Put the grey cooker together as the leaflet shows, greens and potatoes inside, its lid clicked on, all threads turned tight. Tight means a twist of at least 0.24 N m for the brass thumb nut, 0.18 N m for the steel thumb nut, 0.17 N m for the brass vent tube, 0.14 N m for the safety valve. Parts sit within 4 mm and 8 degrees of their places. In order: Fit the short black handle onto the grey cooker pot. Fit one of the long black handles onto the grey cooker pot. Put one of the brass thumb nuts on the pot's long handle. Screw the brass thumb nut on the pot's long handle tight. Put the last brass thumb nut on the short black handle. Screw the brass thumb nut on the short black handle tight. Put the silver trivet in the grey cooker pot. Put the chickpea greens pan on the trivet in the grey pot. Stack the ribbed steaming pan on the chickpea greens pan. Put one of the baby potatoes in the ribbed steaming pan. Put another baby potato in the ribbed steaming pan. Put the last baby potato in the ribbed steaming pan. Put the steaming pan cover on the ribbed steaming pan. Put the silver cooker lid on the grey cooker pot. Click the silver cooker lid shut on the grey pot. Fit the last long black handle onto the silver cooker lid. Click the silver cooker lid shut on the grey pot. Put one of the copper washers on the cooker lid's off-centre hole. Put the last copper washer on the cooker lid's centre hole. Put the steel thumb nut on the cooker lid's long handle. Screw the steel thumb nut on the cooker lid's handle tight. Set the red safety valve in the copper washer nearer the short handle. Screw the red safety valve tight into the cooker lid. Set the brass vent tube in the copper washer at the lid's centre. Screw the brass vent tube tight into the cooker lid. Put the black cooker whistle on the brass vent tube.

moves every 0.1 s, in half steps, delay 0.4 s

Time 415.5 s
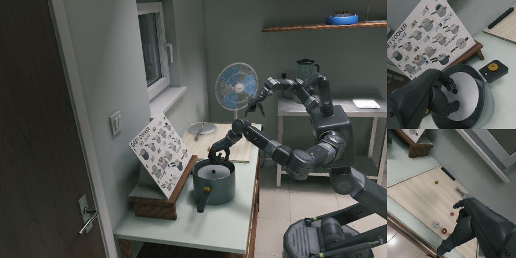C522 R586677725500600500401500510072t515488623i516606623m507544574r490540566l479539560e668649773 L522682588497600499598503479032t515477624i524431625m507430625r490460566l479461558e598660528

L595486527503488496500
L572488520
L545492512500496498500
L521496507
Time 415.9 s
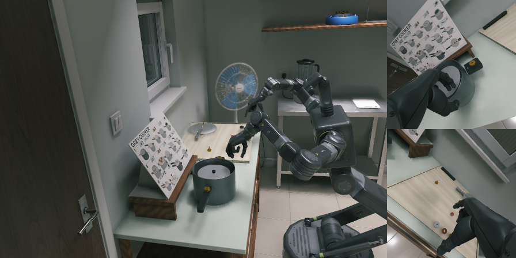C522 R586677725500600500401500510072t515488623i516606623m507544574r490540566l479539560e668649773 L545679595499600499599501488031t515476624i524431625m507430625r490460566l479461559e602658525

L508498503
hold
hold
hold
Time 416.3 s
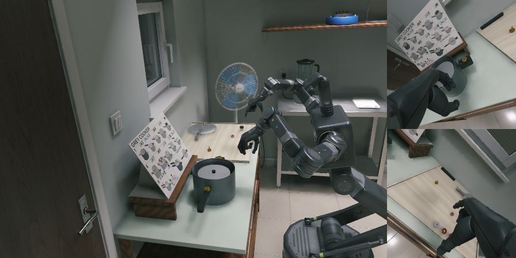C522 R586677725500600500401500510072t515488623i516606623m507544574r490540566l479539560e668649773 L558677599499600500600501494031t515476624i524431625m507430625r490460566l479461559e603655525

hold
B504495500
B512485500
B521474500
B529464501
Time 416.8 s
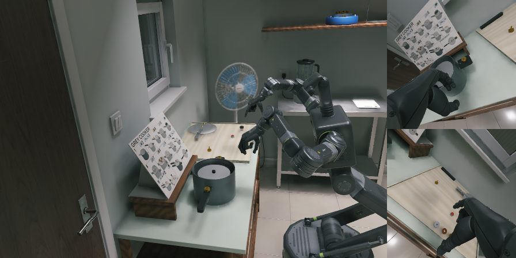C522 R586677725500600500401500510072t515488623i516606623m507544574r490540566l479539560e668649773 L558677599500600500600500494031t515476624i524431625m507430625r490460566l479461559e603655525

B534457501
B537454501
B537454500
B535457501
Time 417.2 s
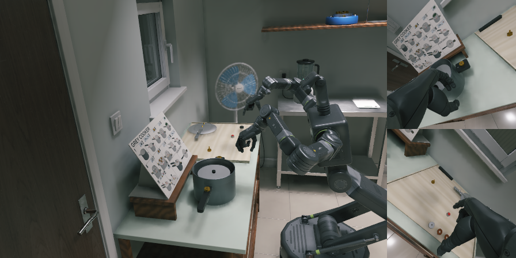C522 R582677734500600501401500510072t515488623i516606623m507544574r490540566l479539560e665649780 L554677607500600501600500494031t515476624i524431625m507430625r490460566l479461559e600655532

B529464501
B523472500
B514482500
hold
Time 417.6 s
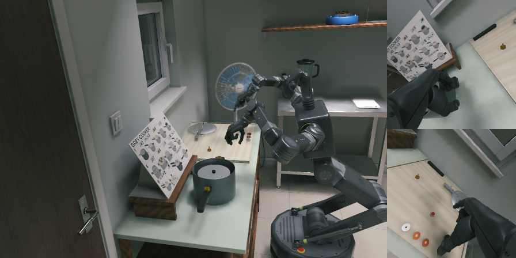C522 R570677758500600500401500510072t515488623i516606623m507544574r490540566l479539560e654649802 L542678631500600500600500494031t515476624i524431625m507430625r490460566l479461559e589655554

hold
hold
hold
hold
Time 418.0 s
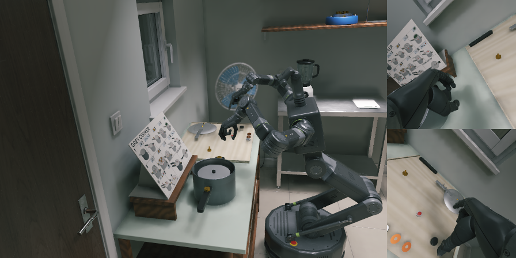C522 R564678770500600500400500510072t515488623i516606623m507544574r490540566l479539560e646649817 L536677643500600500600500494031t515476624i524431625m507430625r490460566l479461559e583655568

hold
hold
hold
hold
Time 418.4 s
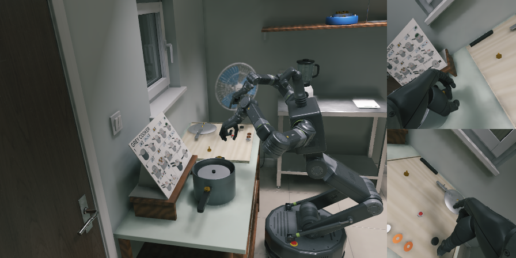C522 R564677768500600500400500510072t515488623i516606623m507544574r490540566l479539560e646649817 L537677642500600500600500494031t515476624i524431625m507430625r490460566l479461559e583655568

hold
hold
hold
hold
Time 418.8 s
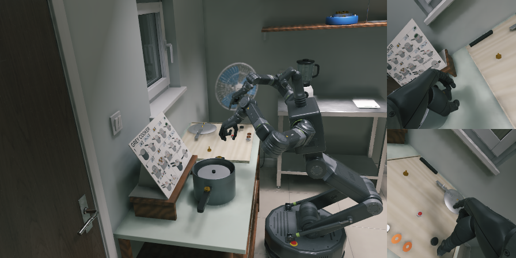C522 R564677769500600500400500510072t515488623i516606623m507544574r490540566l479539560e646649817 L537677642500600500600500494031t515476624i524431625m507430625r490460566l479461559e582655568

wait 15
R488506498t500505502i499490502 L496502514504500501500t500498500i500502500m500503500
R472516498500502502500t500511502i499484502 L487508533508502499500t500497500i500504500m500504500
R448528499t500513501i500483496 L476516557512504500500t500497500m500504500
R429538500501504504500t500511499i500488490 L468520574516504498500t500497500i500504500m500504500
R417546499501504504500t500508495i501489483 L462524588518504498500t500497500i500504500m500504500
R414548496501504504500t500509489i501490487e438498481 L461524592520504499500i500504500m500504500
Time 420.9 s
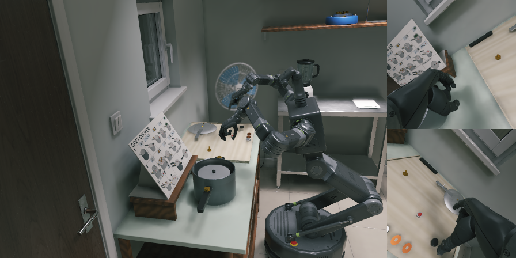C522 R562678769500600500400500510066t515491624i515600625m507544574r490540566l479539560e646649817 L536678644500600502600500494029t515475624i524432625m507432625r490460566l479461559e582655569

R412548496499504504500t501511484i501497493e436496477 L461524594520504499500t500497500i500504500m500504500
R409548498499506506500t501510486i501497498 L461524594522504499500t500497500i500504500m500504500
R409550498501506506500t499504498i500498500 L459526595522504499500t500497500i500504500m500504500e460514555
R409550498501506506500i501494499m500500499r500500499l500500499 L459526595522504499500t500497500i500504500m500504500
